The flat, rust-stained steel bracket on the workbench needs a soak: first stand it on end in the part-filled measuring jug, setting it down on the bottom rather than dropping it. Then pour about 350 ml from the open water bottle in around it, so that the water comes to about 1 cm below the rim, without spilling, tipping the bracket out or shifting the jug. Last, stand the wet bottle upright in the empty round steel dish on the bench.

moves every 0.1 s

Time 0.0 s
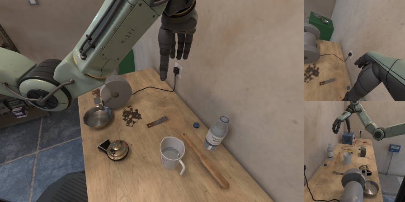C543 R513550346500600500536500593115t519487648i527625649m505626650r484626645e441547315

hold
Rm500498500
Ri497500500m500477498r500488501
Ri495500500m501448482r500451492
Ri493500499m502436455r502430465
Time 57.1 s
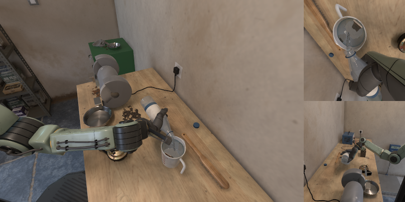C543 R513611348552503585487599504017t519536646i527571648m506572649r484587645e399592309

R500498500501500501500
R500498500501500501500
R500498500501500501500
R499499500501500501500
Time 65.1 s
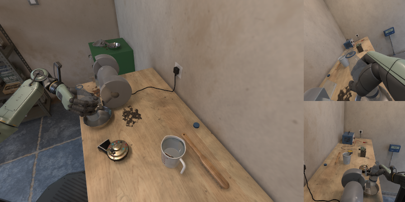C543 R431611368586546522524500403016t519535646i527570648m506572649r484587645e346604305

R498519502
R499519501
R499518501
R499514501
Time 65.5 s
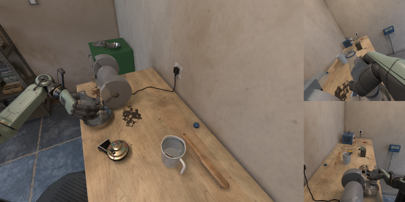C543 R431619368586546522524500403016t519535646i527570648m506572649r484587645e346604304

R499510501
R499506500
hold
hold
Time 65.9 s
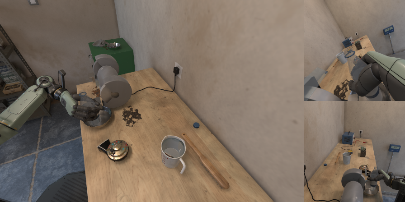C543 R431620368586546522524500403016t520536646i527570648m506572649r484587645e346604304

R500502500500500501500
hold
hold
Rt501513497i500492498m500496499
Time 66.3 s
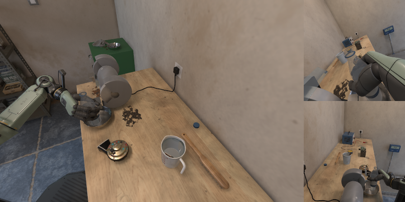C543 R431620369586547522525500403016t519535646i527570648m506572649r484587645e346604304

R500501500t500505499i500497499m500499499r500499500
Rt500499500i500501500m500501500r500501500
hold
R500500500m500501500r500501500
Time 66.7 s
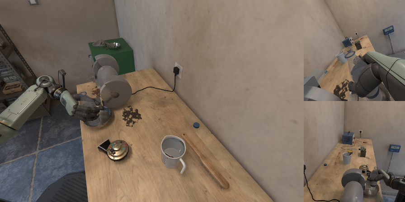C543 R431620369586547522524500403022t519532647i527573648m506573649r484588645e346604304

Rt500501500i499500500m500501500r500501500
Rt500499500i500502500m500503500r500503500
Rt500494501i500510501m500510500r500508500
Rt500487501i500518500m500516500r500510500
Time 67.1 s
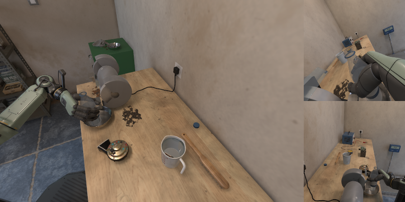C543 R431620369586547522524500403033t519528647i527580649m506580649r484594645e346604304

Rt500481501i500522500m500516500r500511500
Rt500484501i500515501m499515501r500510500
Rt500488501i500510501m499513501r500511500
Rt500490501i500508501m500512501r500510500
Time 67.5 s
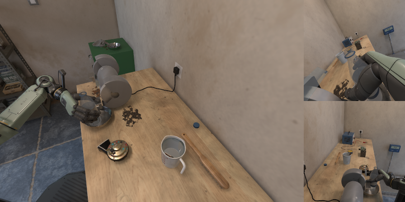C543 R431620369586547522524500403072t519508649i527600650m505599650r484607645e346604304

Rt500494500
R500499500t500498500r500502500
Rt500502500r500499500
R500499500r500498500
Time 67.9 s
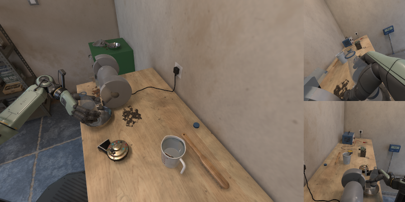C543 R431620369586547522524500403080t519505649i527604650m506605650r484611645e346604304

Rt500503500r500497500
R500499500r500497500
Rr500497500
Rr500497500
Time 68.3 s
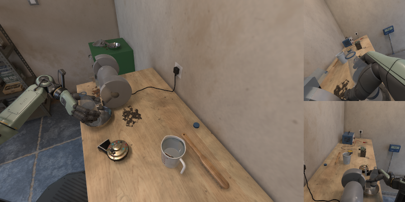C543 R431620369586547522524500403078t519508649i527604650m506605650r484607645e346604304

hold
hold
R499492499
R497484499
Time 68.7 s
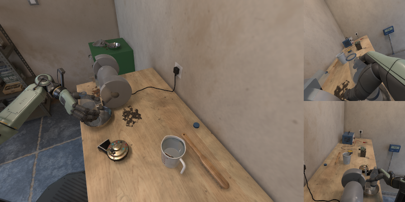C543 R430617368586547522524500403078t519508649i527604650m506605650r484606645e346604304

R495477499
R494472499500500499500
R494467498501500497500
R494463498501500495500
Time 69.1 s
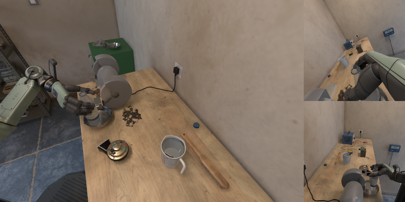C543 R428604368587545522525501403078t519508649i527604650m506605650r484606645e346604304

R494461499502500493500
R494460499502500491500
R495459498502500489500
R496460499503500489500
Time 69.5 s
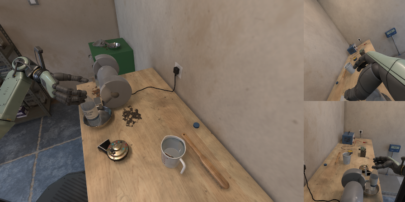C543 R425585367592532524525500403078t519508649i527604650m506605650r484606645e347605305

R497462499503500491500
R497464500502500492500
R498468500
R500475500501500497500
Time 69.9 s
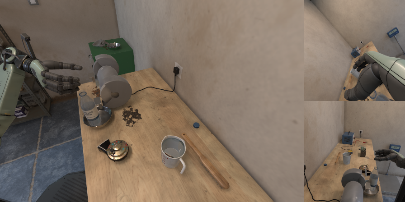C543 R424570367594524524525500403078t519508649i527604650m506605650r484606645e348605309

R500486500
R500495500
hold
hold
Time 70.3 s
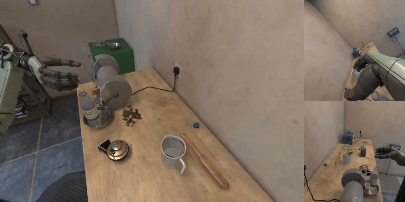C543 R424568367594522525525501403078t519508649i527604650m506605650r484606645e348605311

hold
hold
hold
hold
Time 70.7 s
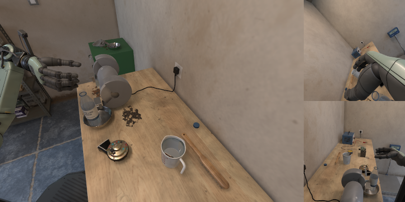C543 R424568367594522525525501403078t519508649i527604650m506605650r484606645e348605311

hold
hold
hold
hold
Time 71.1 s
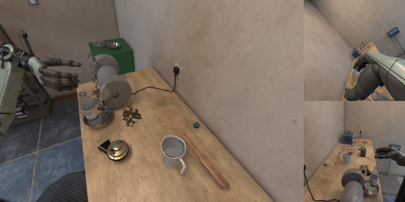C543 R424568367594522525525501403078t519508649i527604650m506605650r484606645e348605311

hold
hold
hold
hold
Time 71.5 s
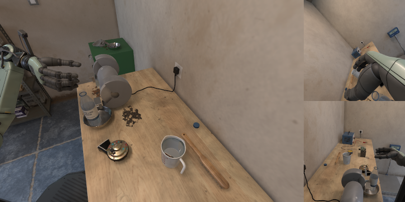C543 R424568367594522525525501403078t519508649i527604650m506605650r484606645e348605311

done
